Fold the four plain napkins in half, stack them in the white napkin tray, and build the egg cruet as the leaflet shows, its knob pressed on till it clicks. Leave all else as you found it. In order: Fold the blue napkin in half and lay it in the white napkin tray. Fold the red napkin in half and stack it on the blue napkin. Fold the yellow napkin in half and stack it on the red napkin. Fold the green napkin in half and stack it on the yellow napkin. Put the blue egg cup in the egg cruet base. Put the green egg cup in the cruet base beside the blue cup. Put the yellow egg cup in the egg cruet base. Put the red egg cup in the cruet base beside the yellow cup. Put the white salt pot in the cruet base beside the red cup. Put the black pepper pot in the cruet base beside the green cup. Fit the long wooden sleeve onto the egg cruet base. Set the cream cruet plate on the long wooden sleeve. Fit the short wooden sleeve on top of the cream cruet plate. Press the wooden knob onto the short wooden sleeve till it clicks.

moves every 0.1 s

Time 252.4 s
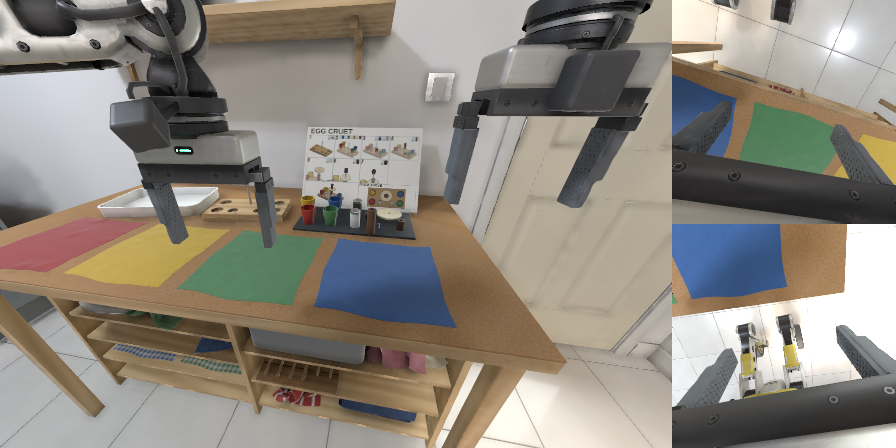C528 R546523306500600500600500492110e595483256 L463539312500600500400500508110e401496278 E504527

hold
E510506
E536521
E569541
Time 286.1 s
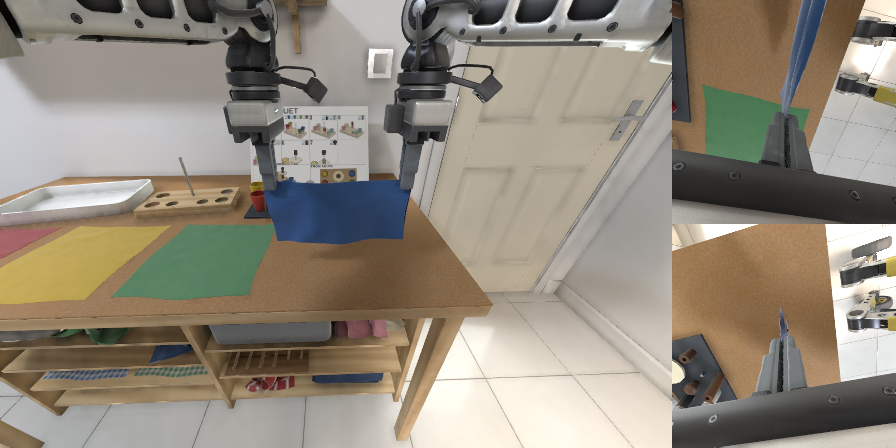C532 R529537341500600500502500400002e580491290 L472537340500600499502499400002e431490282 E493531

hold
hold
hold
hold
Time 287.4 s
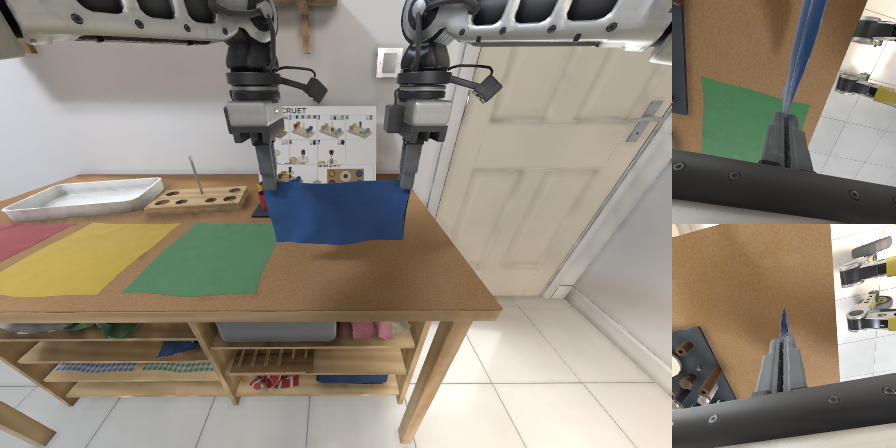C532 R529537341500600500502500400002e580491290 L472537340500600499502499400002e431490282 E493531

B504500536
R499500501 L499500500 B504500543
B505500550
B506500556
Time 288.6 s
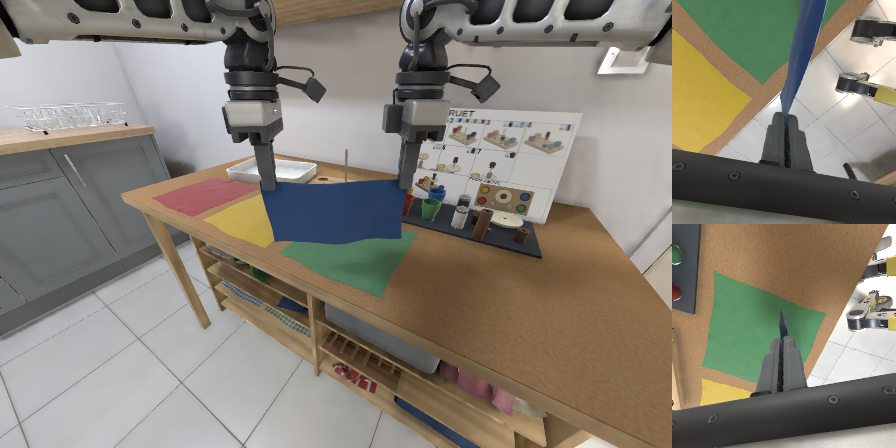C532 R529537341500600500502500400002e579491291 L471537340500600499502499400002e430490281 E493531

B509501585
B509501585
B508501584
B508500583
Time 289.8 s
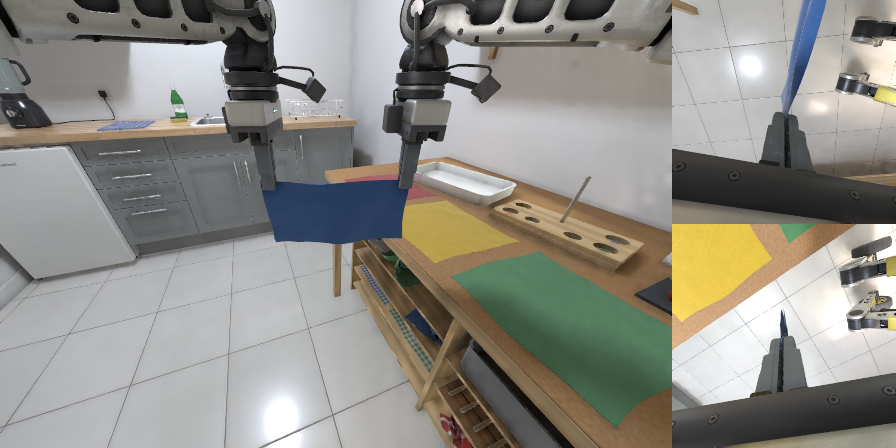C532 R529537341500600500502500400002e580491291 L471537340500600499502499400002e430490281 E493531

B504500542
L500500500500500500495 B504500536
B503500529
R501500500 L501500500 B502500521
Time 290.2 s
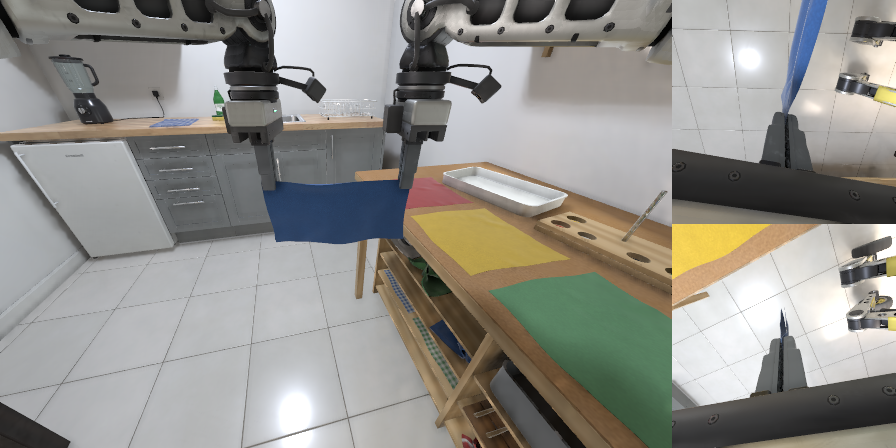C532 R529537341500600500502500400002e580491291 L472537340500600499502499400002e430490281 E493531

B501500514
hold
B504500501
B511500499
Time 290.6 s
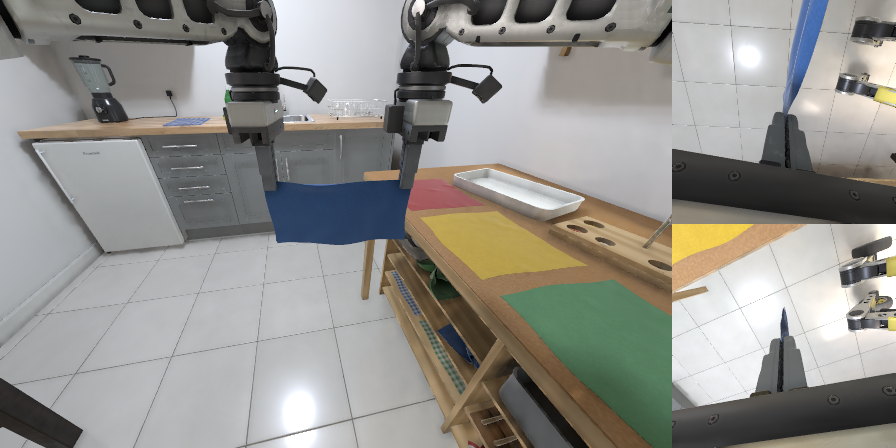C532 R529537341500600500502500400002e580491291 L472537340500600499502499400002e431490282 E493531

L500500501 B521500500
R500501501 B531500500
B539500499
B547500499
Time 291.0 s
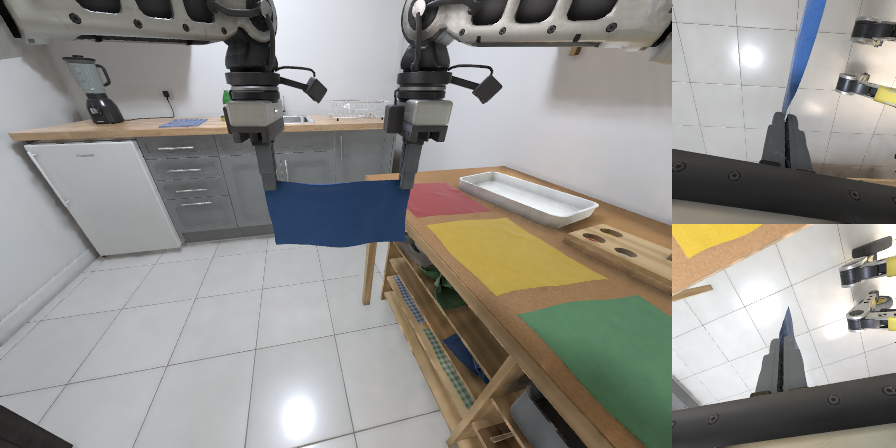C532 R529537341500600500502500400002e580491291 L472537340500600500502500400002e431490282 E493531

B553500499
B559500499
B564500499
B568500499
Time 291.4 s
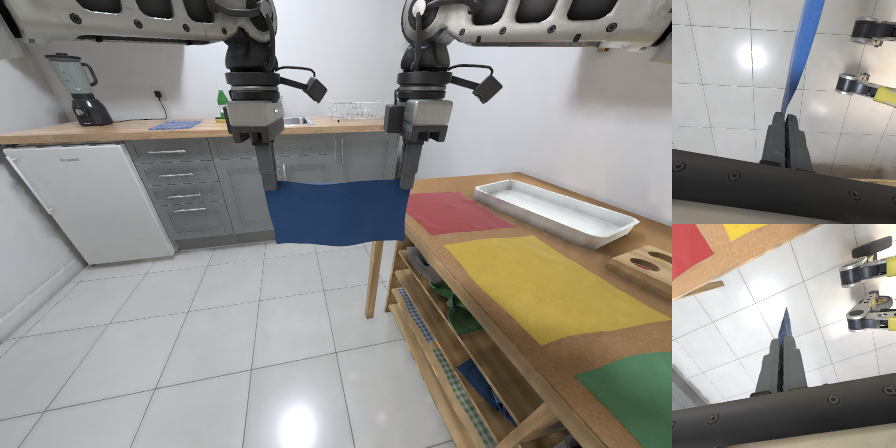C532 R529537341500600500502500400002e580491291 L472537340500600500502500400002e431490282 E493531

B569500499
B570500499
B570500499
B568500498
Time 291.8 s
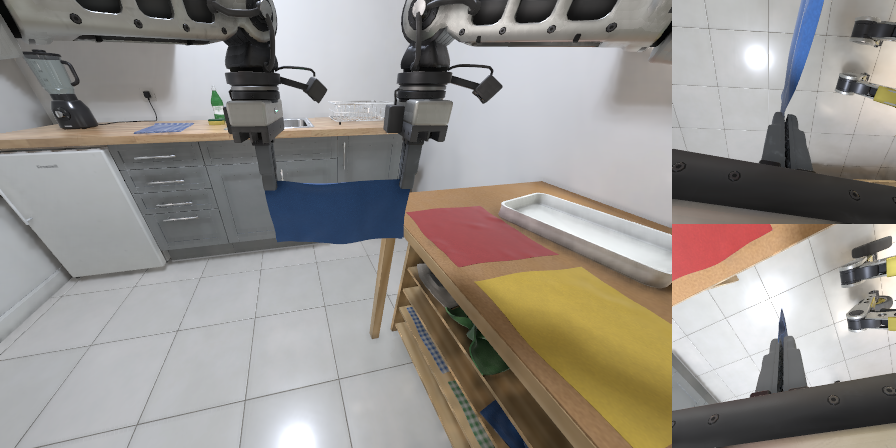C532 R529537341500600500502500400002e579491294 L472537340500600499502499400002e430490285 E493531

B565500498
B560500499
B555500499
B548500499
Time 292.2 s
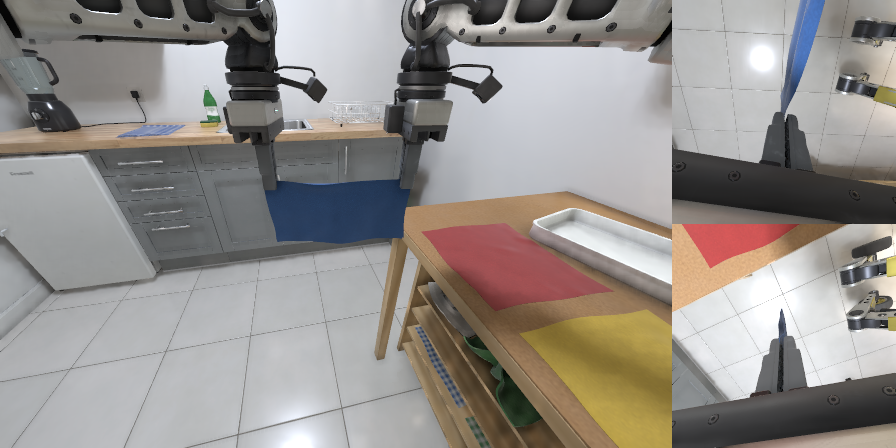C532 R529537341500600500502500400002e580491290 L472537340500600499502499400002e431490281 E493532

B541500499
B533500500
B524500500
B514500500
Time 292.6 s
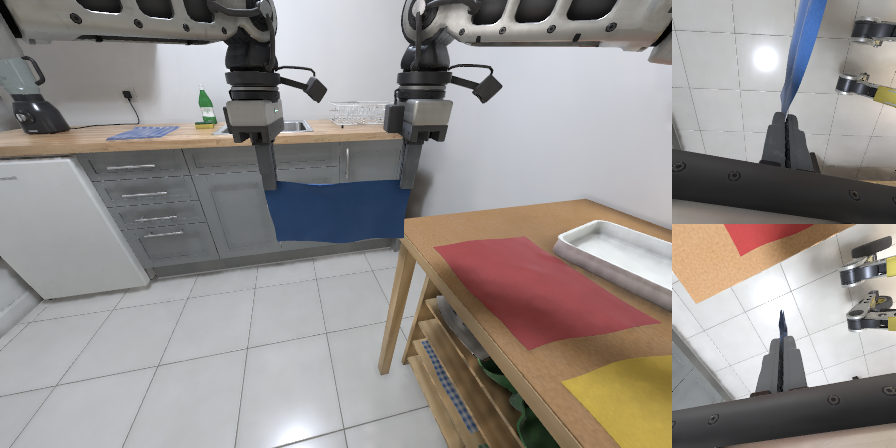C532 R529537341500600499502499400002e580491291 L472537340500600499502499400002e431490282 E493532

B505500499
B502500495
B503500488
B505500480
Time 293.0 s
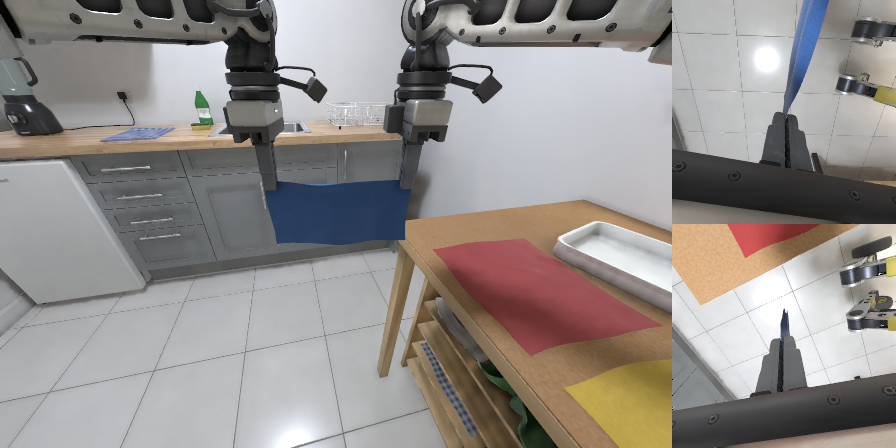C532 R529537341500600500502500400002e580491291 L472537340500600500502500400002e431490282 E493531

R501500500 L501500501 B508500472
L501500500 B510499464
B512499456
R501500500 B514499449
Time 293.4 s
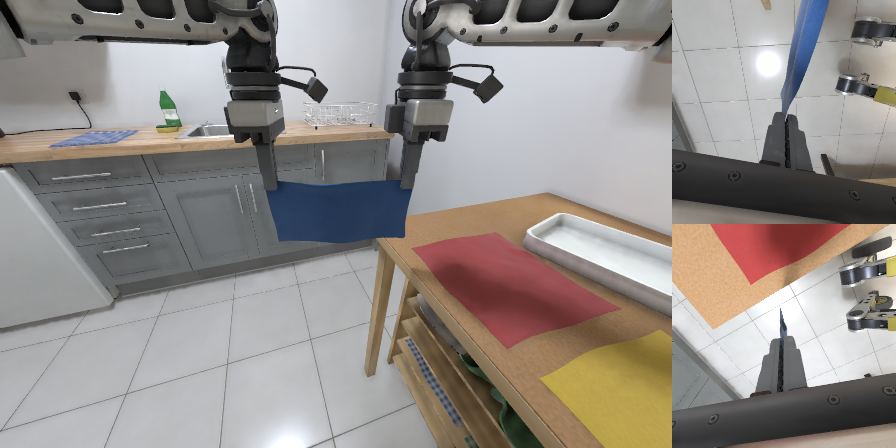C532 R529537341500600500502500400002e580491290 L472537340500600499502499400002e431491282 E493531

R501500500 L501500500 B516500443
B517499437
B518499432
R501500500 B519499427
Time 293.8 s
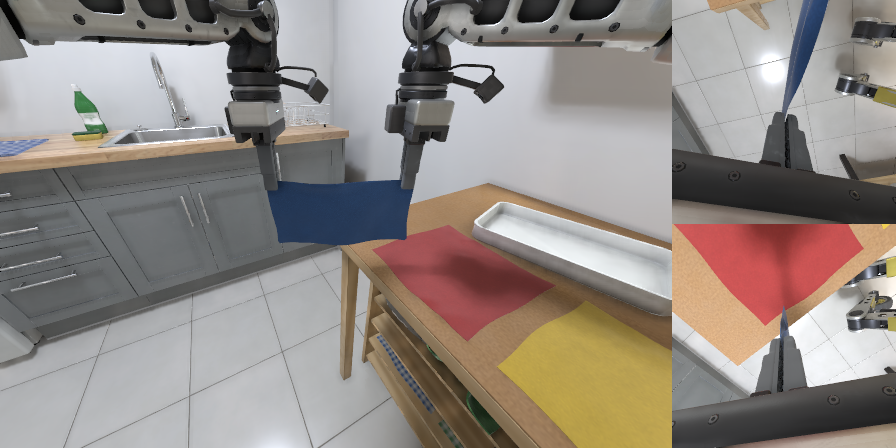C532 R530537341500600500502500400002e580491290 L472537340500600499502499400002e431491282 E493531

L500500500500501500500 B520499424
B521498421
B522498418
B522498416
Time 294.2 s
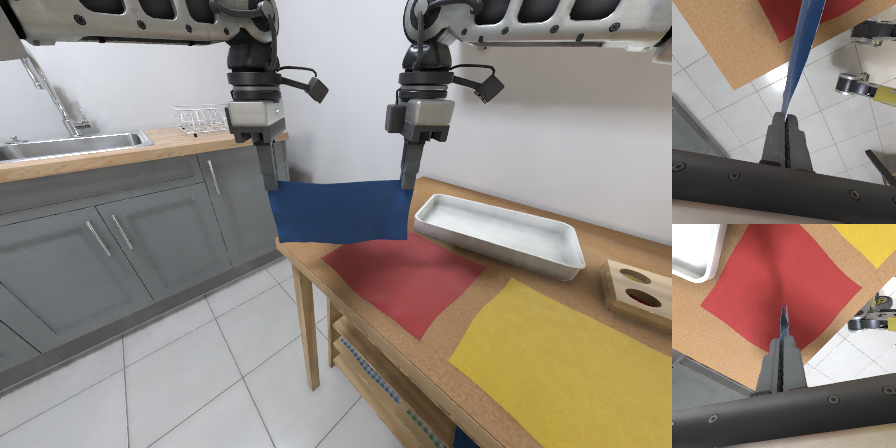C532 R530537341500600500502500400002e580491290 L472537340500600499501499400002e431491282 E493531

B522498416
B522498416
B522499417
R501500500500501499500 B521499419
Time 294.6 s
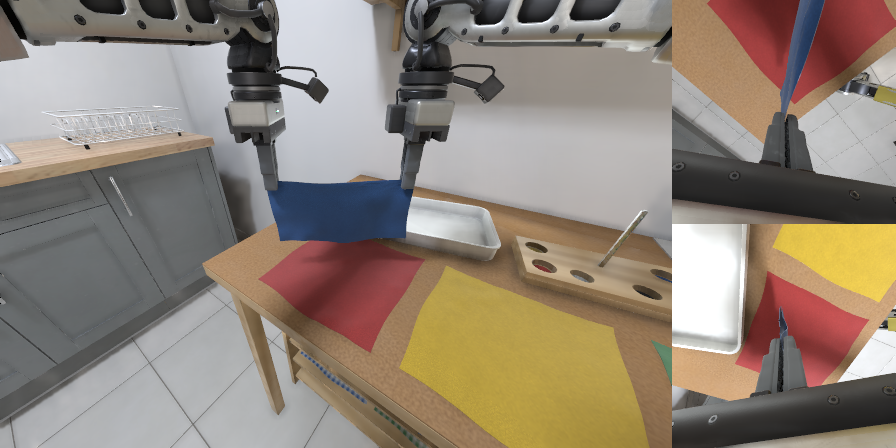C532 R530537341500600500502500400002e580491290 L472537340500600499501499400002e431491282 E493531

B521498422
B520498425
R500500500 B519499428
B518499433
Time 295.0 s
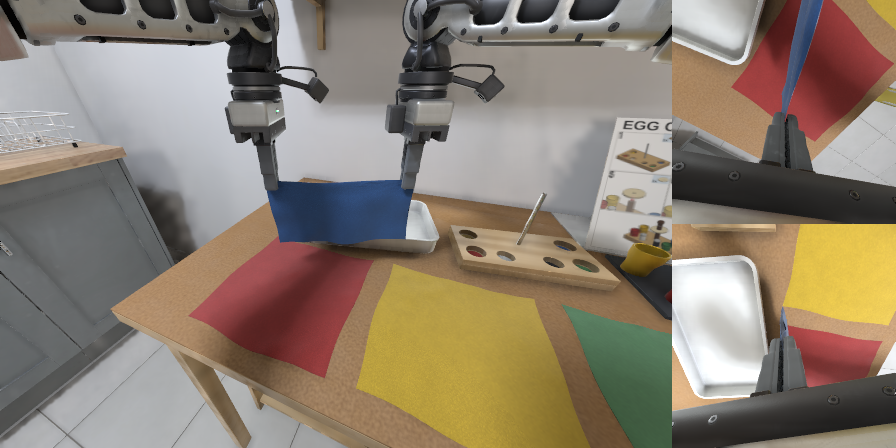C532 R530537341501600500501500400002e580491290 L472537340500600499501499400002e431491282 E493531

B516499439
B514499445
B513500451
B511500458
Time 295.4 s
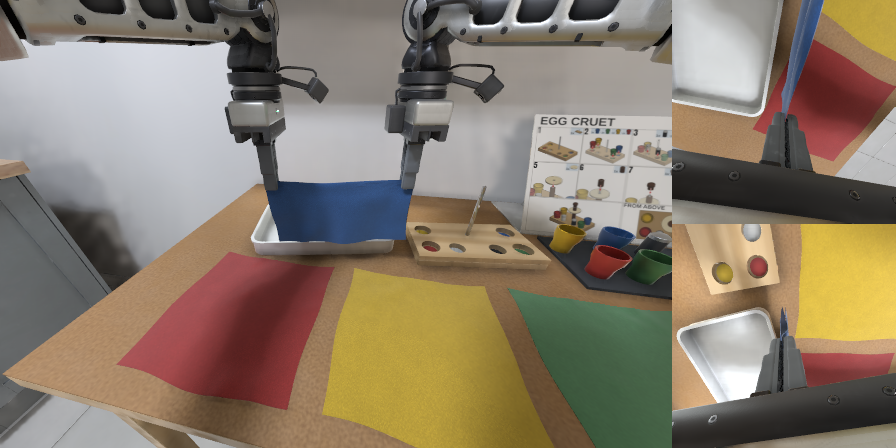C532 R530537341501600500501500400002e580491290 L472537340500600499501499400002e431491282 E493531

R499500500500499500500 L499500500 B509500466
B507499474
R499500500 B505500482
R499500501 L499500500 B503500490
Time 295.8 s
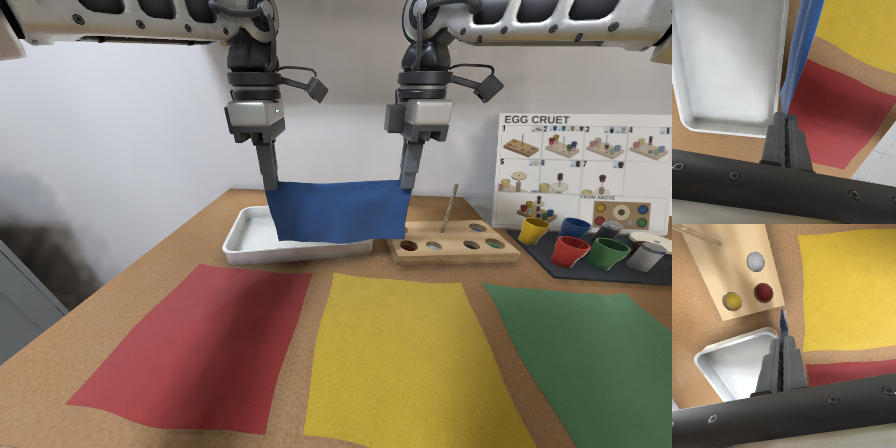C532 R529537341500600500502500400002e580491290 L472537340500600499501499400002e431491282 E493531

hold
hold
hold
hold
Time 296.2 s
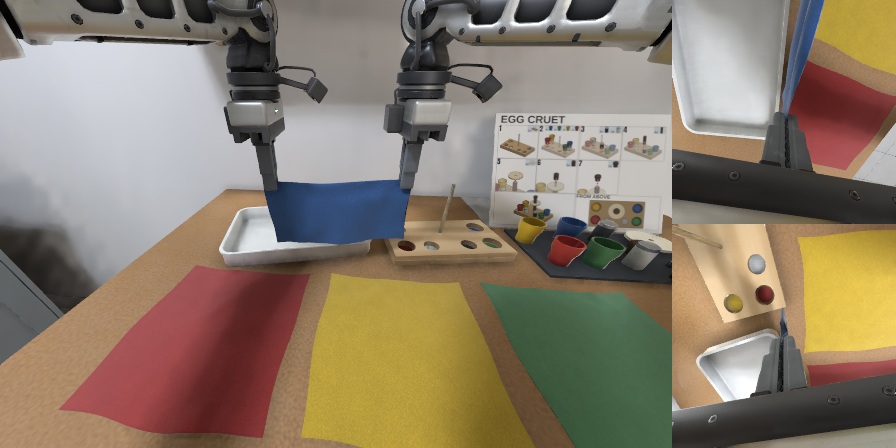C532 R529537341501600500502500400002e580491291 L472537340500600499501499400002e431491282 E493531

hold
hold
R495500505501500500500 L495500504502500500500
R490501511503499500500 L490501509503499500500
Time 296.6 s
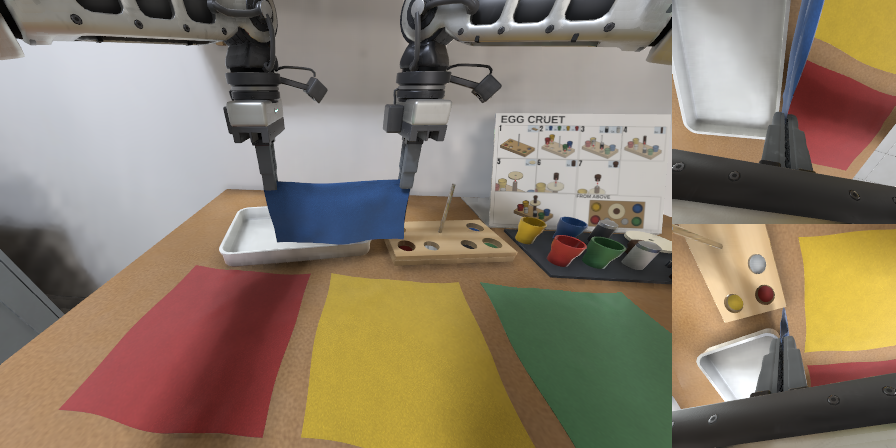C532 R529537342501600500502500400002e579491291 L471537340500600500501500400002e430491282 E493531

R486501516505498500500 L485501513505498500500
R485501518507498501500 L484501515507497501500
R483501520507498501500 L482501516508497501500
R482501521507497501500 L481501517508498501500
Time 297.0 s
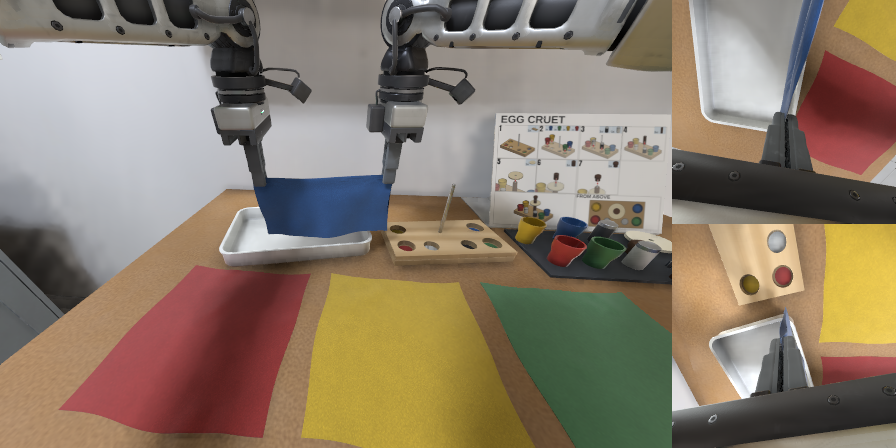C532 R523537348500600508504508400002e573491294 L466537346499600508505508400002e427491281 E493531

R482502521507497501500 L480502518508498501500
R483501521508498501500 L481501517508497501500
R482501521508498500500 L481501517508497501500
R482501522508497500500 L480501518508497501500
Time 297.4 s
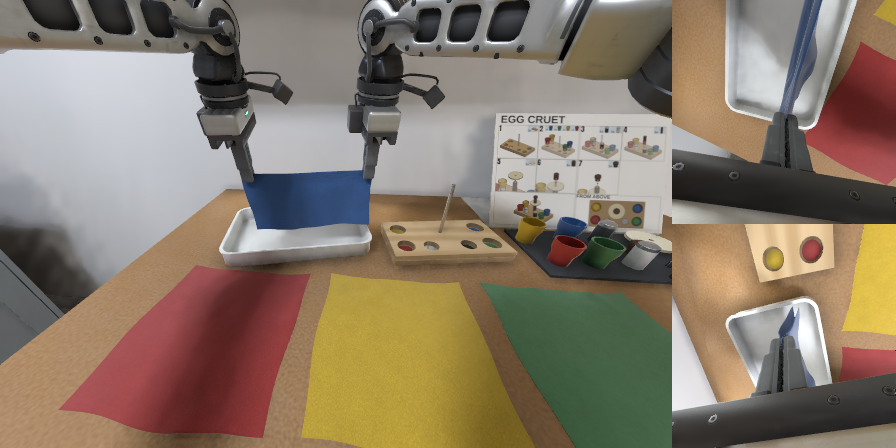C532 R514538358498598519508520402002e566493297 L457538354498598521509521403002e423492280 E493531

R483501522507497501500 L481502518507497501500
R485502522507498501500 L484502518507497501500
R487504523507499500500 L487504520507498501500
R489506523508499500500 L489507521507499501500
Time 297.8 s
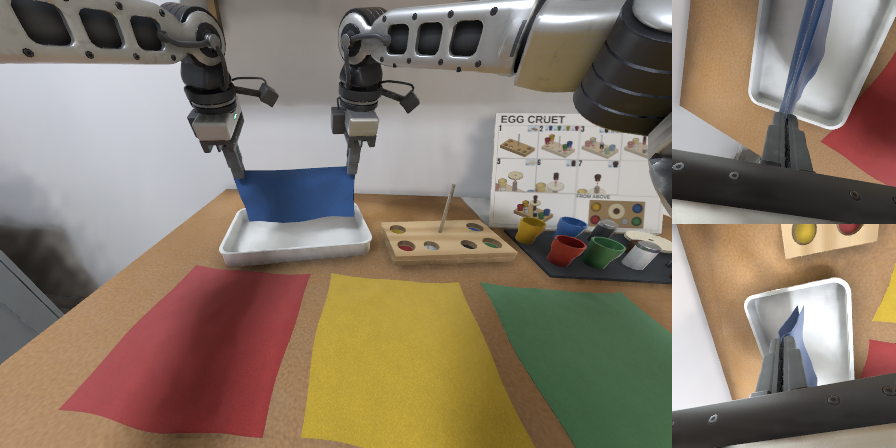C532 R507539368496596529511529405002e558496300 L450539362496595531512531406002e420494281 E493531

R493508524508499501500 L493509522507500501500
R495509525507500501500 L496509523507500501500
R496510526507500501500 L497509523507500501500e507506507
R497511525507500501500 L497509523507500501500
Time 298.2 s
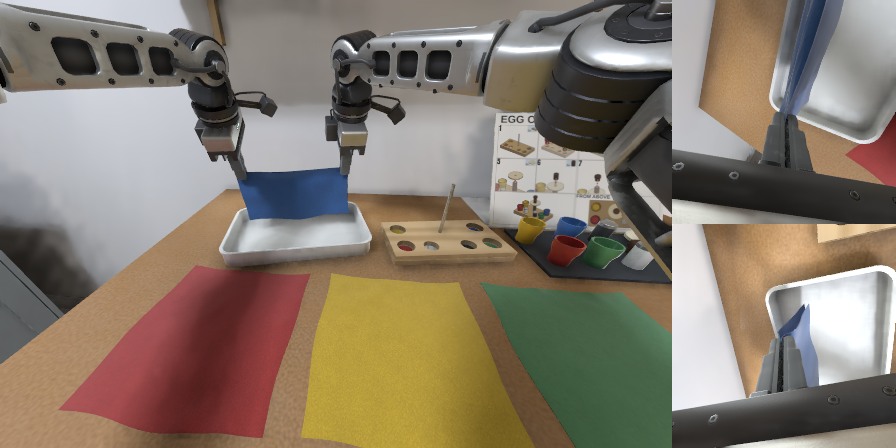C532 R504543378495592539512539409002e554500302 L447543372495592540512540409002e422497284 E493531

R498509524508500501500e491507505 L498509522507500501500
R497509523507500501500 L497509521506500501500
R497508520506500501500 L497508518505500500500
R498507516504500500500 L498506515504500500500
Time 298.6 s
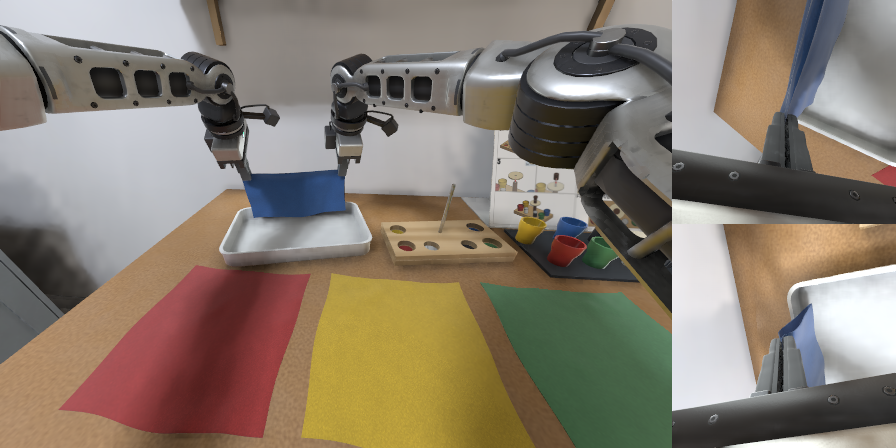C532 R503547388493588548511548413002e550504304 L446547381494588548511548413002e424501287 E493531

R500503509 L499503508
R500501503501500500500
L500500500501500501500
L500500500
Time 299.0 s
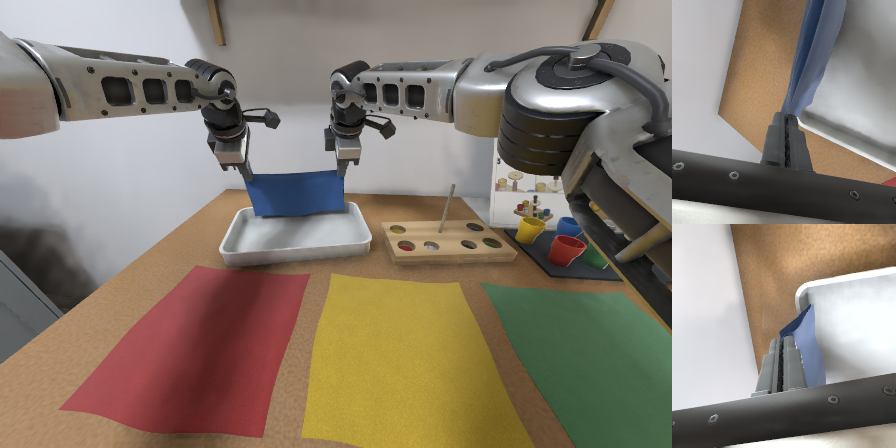C532 R503548390494587550511550414002e549505305 L446548383494587550511550414002e425502288 E493531

L500500500500500500500
hold
hold
hold
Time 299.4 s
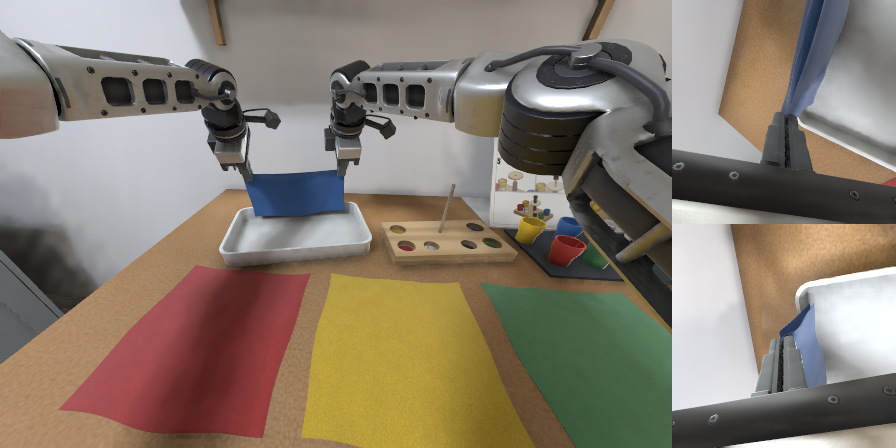C532 R503548390494587550511550414002e549505305 L446548383494587549511550414002e425502288 E493531

hold
hold
hold
hold
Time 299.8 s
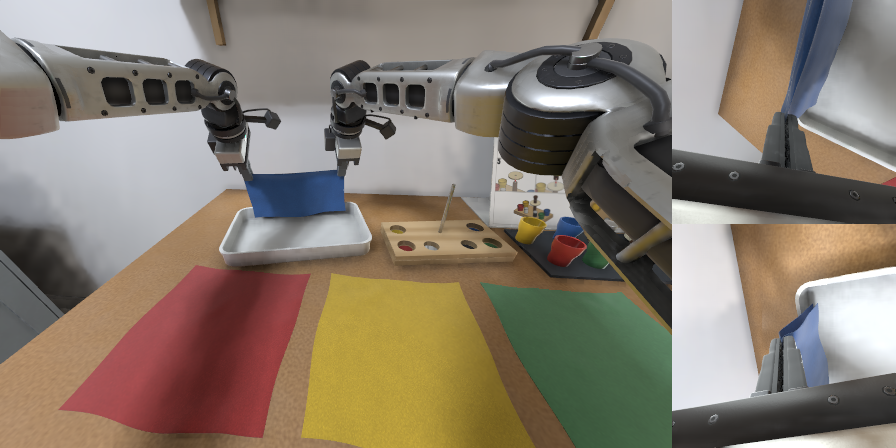C532 R503547390494587550511550414002e549505305 L446548383494587549511550414002e425502288 E493531

hold
hold
hold
hold
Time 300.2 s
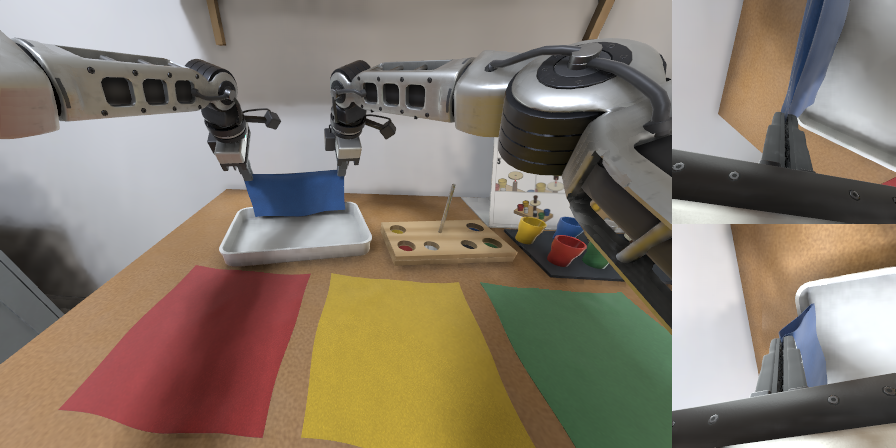C532 R503547390494587550511550414002e549505305 L446548383494587549511550414002e425502288 E493531

hold
hold
R500504498 L500504498
R500508495 L500507496
